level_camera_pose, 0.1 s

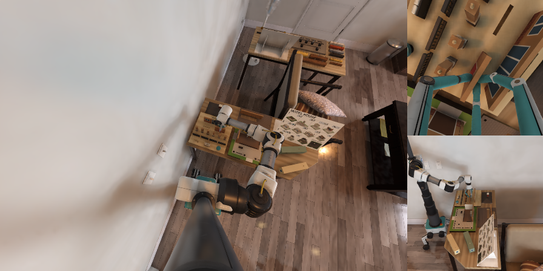R 155 1139 511, 0 100 0, 33 0 94, 4, tips 0 -12 198, 5 5 197, -3 5 197. Base. Camera 1213, 0 93 36, 100 0 0
R539785378500600500533500594004t500500500i500500500m500500500 B500500500

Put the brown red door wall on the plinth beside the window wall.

R539782378500600500533500594011t500521492i484487491m514485492
